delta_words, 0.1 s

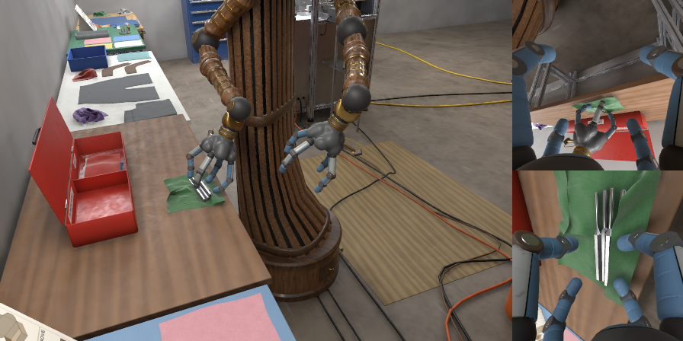R -207 701 1126, -48 85 -23, 84 37 -39, 84, tips 0 -51 179, 52 0 179, 0 52 179, -51 0 179. L 133 626 1071, -50 86 9, 47 36 -81, 160, tips 0 89 179, 90 0 179, 0 -90 179, -90 0 179. Base. Camera 1599, -2 51 86, 100 3 0

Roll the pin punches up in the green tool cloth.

R left 4 up 5 near 2t500499500i500500500m500500500r500500500 L right 0 tipaway 0 close 1t500500500i501500499m500500500r500500499 B500500500
